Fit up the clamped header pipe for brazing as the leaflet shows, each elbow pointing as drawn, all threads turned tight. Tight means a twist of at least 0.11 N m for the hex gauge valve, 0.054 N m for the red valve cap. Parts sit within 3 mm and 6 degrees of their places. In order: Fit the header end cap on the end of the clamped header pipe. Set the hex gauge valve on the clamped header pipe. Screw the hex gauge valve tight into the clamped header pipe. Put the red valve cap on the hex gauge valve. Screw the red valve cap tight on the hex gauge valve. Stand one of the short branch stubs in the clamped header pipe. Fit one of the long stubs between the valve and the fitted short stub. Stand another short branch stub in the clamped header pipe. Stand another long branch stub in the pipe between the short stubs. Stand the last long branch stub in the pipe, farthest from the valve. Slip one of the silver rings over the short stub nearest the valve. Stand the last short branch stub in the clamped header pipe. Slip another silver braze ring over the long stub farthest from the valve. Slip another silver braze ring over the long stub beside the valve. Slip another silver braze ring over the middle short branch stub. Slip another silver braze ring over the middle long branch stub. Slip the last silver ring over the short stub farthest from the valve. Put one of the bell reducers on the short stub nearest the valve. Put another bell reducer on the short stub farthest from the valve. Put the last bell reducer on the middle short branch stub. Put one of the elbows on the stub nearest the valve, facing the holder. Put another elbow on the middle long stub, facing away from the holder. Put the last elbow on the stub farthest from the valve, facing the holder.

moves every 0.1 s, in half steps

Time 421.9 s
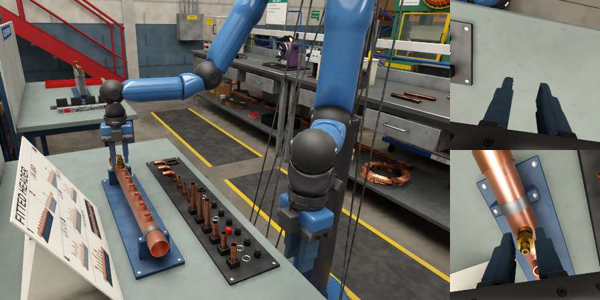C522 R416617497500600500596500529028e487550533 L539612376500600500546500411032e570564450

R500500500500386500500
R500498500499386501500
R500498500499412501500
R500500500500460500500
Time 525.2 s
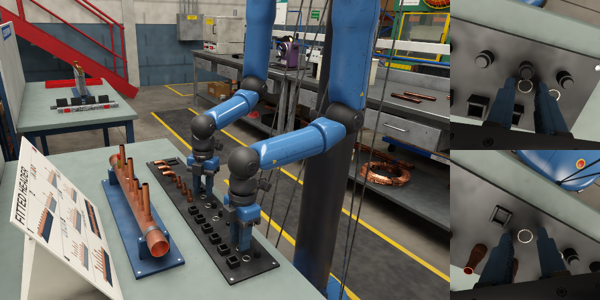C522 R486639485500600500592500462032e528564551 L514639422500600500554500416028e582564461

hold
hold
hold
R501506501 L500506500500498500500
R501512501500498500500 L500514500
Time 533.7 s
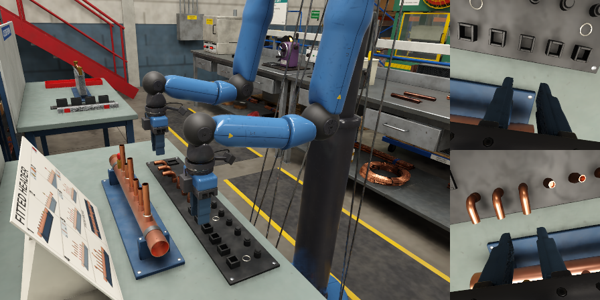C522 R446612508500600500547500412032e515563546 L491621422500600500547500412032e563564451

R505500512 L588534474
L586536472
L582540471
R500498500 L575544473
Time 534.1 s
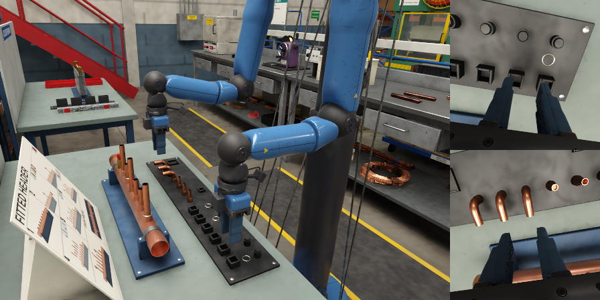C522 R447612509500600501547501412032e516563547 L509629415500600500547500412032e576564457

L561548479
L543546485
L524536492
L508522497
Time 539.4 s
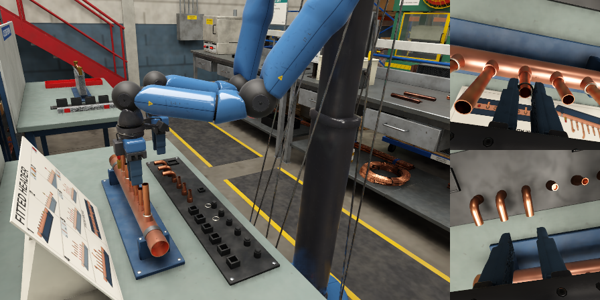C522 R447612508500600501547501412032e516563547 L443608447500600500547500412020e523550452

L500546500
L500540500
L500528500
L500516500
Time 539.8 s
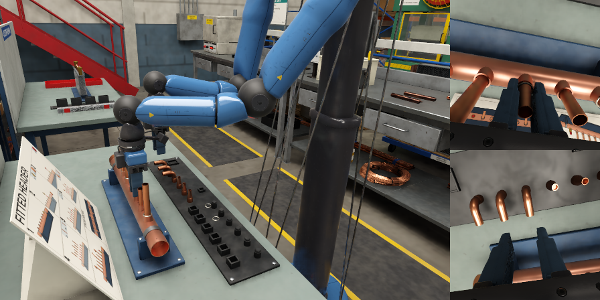C522 R447612508500600501547501412032e516563547 L443617447500600500547500412020e522550452

hold
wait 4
L500500500500500500512
hold
hold
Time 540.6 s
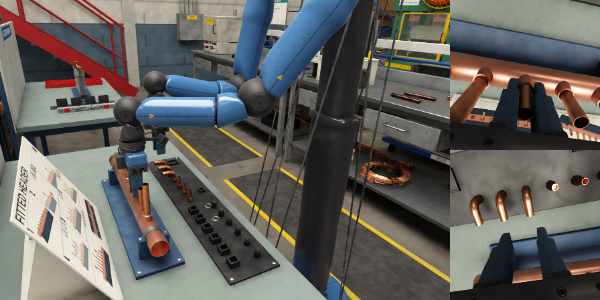C522 R447612509500600501547501412032e516563547 L443618447500600500547500412020e522550452

L501498501
hold
hold
L501494501
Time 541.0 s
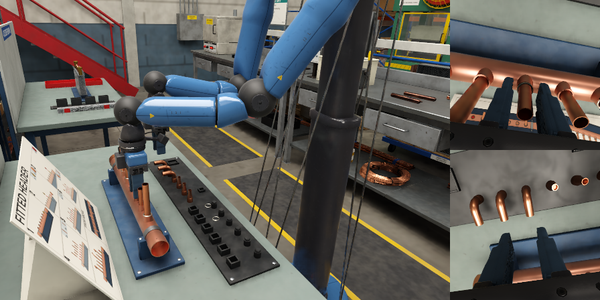C522 R447612509500600501547501412032e516563547 L443617447500600500547500412032e522550452

L506484502500502500500
L522480511500512500500
L544488526500524500500
L563504535501532499500
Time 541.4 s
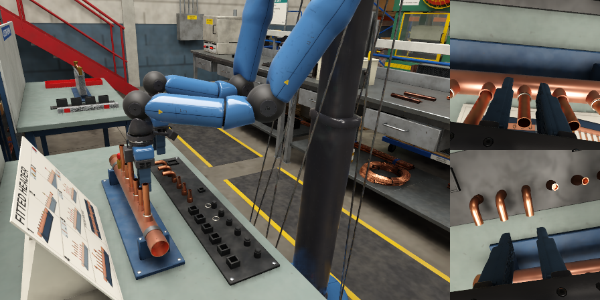C522 R447612508500600501547501412032e516563547 L450615451500600500535500406032e528553453

L575520540501538499500
L578532545500542500500
L578538545500542500500
L576540544500540500500
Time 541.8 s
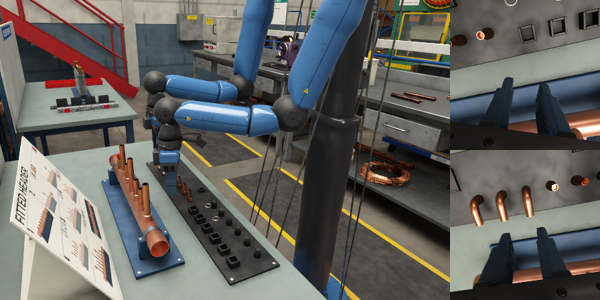C522 R447612509500600501547501412032e516563547 L467622460500600500504500400032e545560456

L575540542500540500500
L576542541500540500500
L575544540500540500500
L564544536501534499500
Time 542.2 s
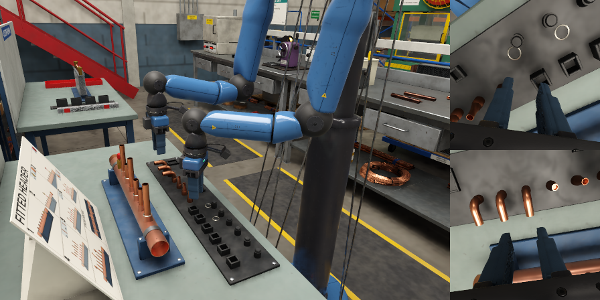C522 R447612509500600501547501412032e516563547 L482630468500600500477500403032e560564457

L551544530501526499500
L534538519500518500500
L516528509500510500500
L506516502
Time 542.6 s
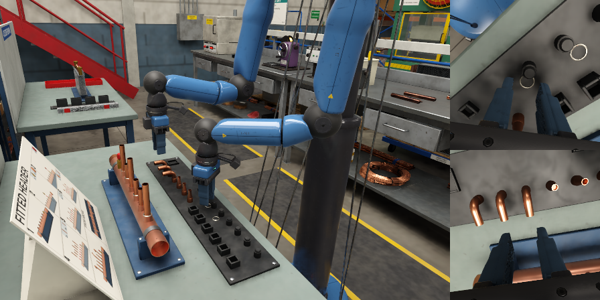C522 R447612509500600501547501412032e516563547 L490639473500600500463500407032e566564456

L501506501
hold
hold
L499506499
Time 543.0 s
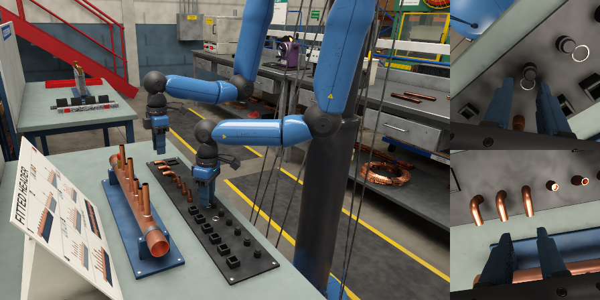C522 R447612509500600501547501412032e516563547 L490639473500600500463500407032e566564456

L496512496
L497512497
L499510499
L500506500
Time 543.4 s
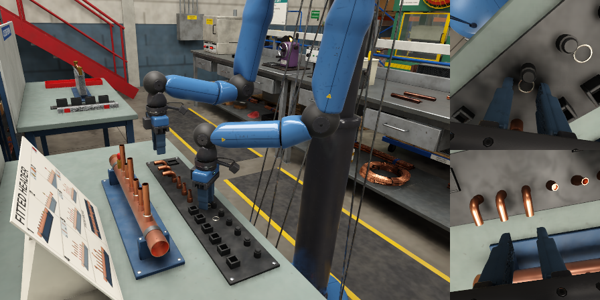C522 R447612508500600501547501412032e516563547 L489642473500600500463500407032e565564456

hold
hold
L504502501500502500500
L506504502
L506504502
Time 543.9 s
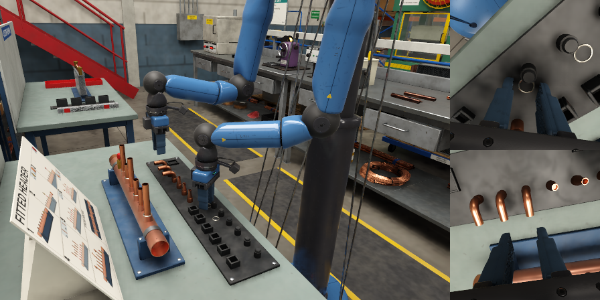C522 R447612508500600501547501412032e516563547 L489642473500600500462500407031e565564456

hold
hold
L506504502500500500469
hold
hold
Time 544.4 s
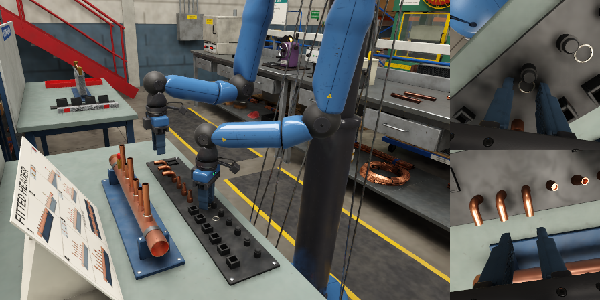C522 R447612508500600501547501412032e516563547 L489642473500600500462500407026e565564456

hold
hold
hold
L503496500
L503482500
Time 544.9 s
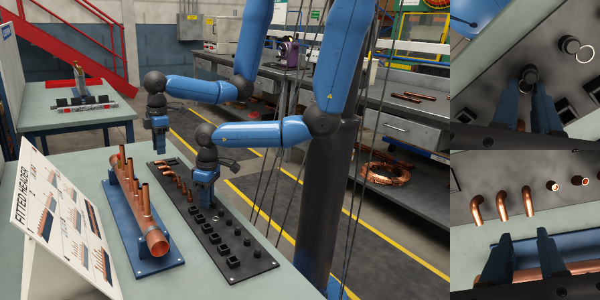C522 R447612509500600501547501411032e516563547 L490642473500600500462500407020e566564456

L490458502500494497500
L469436505500486497500
L447426506500478500500
L429426501500470500500
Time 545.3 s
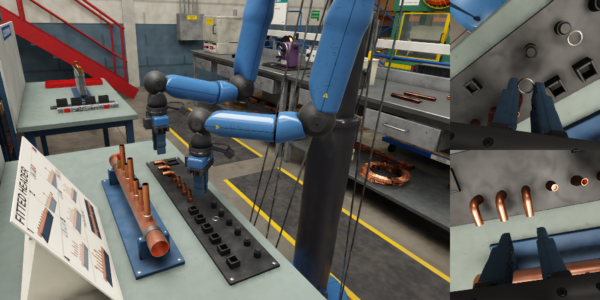C522 R447612508500600501547501412032e516563547 L483629474500600500472500404020e561564457

L420428493500466500500
L418432486500464500500
L422434482500464500500
L424432478499466501500
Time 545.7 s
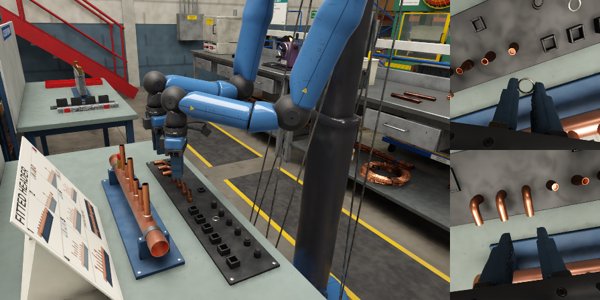C522 R447612509500600501547501412032e516563547 L465614471501600500499500400020e544560459

L425430473499466501500
L425432470500464500500
L424436468500464500500
L426440466500466500500
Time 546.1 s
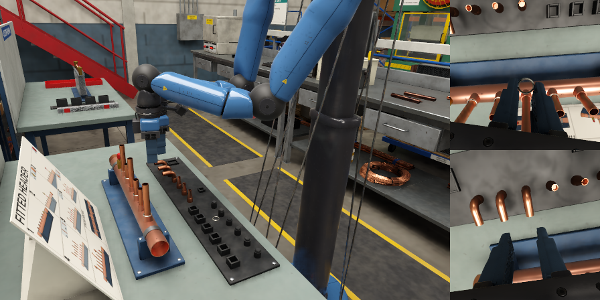C522 R447612509500600501547501412032e516563547 L449599465500600500526500403020e527553458

L433454467500468500500
L442474472499472501500
L459494480499480501500
L481510491500490500500
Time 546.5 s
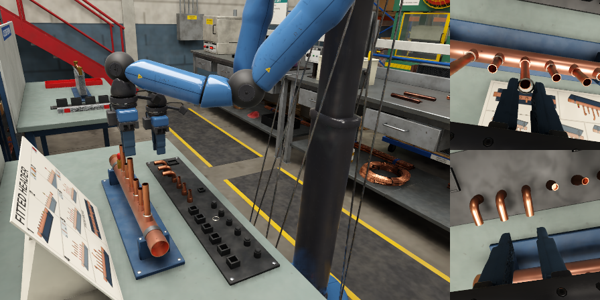C522 R447612508500600501547501412032e516563547 L436593459500600500545500411020e515544456

L494514498
hold
hold
L500500500
hold
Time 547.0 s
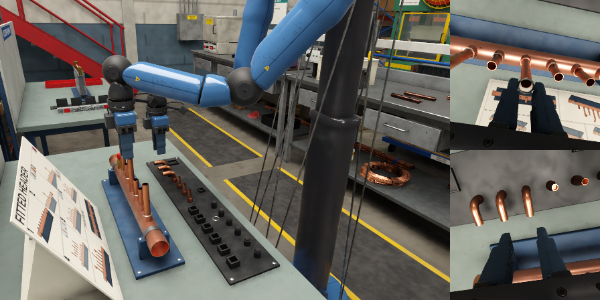C522 R447612509500600501547501412032e516563547 L435595458500600500546500411020e514544456

L501502499
L501506499
L500514500500498500500
L500520500
